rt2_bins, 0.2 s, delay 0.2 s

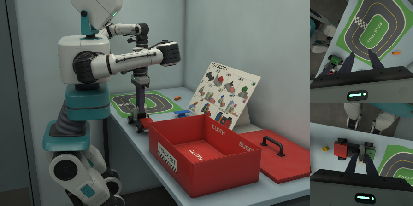R 286 22 867, 0 0 -100, -19 98 0, 30. L 339 271 966, 0 0 -100, 63 78 0, 54. Base. Camera 66 -1470 1375, 18 93 -30, 98 -19 -1

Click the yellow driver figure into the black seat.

0 128 128 139 128 128 119 196 128 128 128 128 128 128 147 128 128 128
